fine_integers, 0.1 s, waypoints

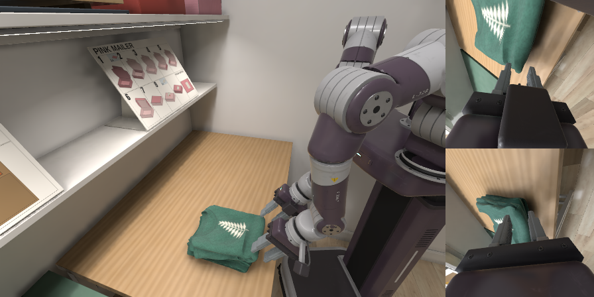R 383 90 846, 60 -9 -79, -74 33 -59, 36. L 428 213 846, 59 -16 -79, -75 27 -61, 36. Base. Camera 521 579 1410, 1 -86 -52, -100 1 -4
38252,9001,84580,-14710,21419,-5956,3589,42816,21293,84633,-15397,21465,-6967,3603,0,0,0

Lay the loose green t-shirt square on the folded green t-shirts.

37521,9190,85712,-14841,21651,-5654,3989,42176,21493,85746,-15440,21567,-6761,4003,-7,0,4
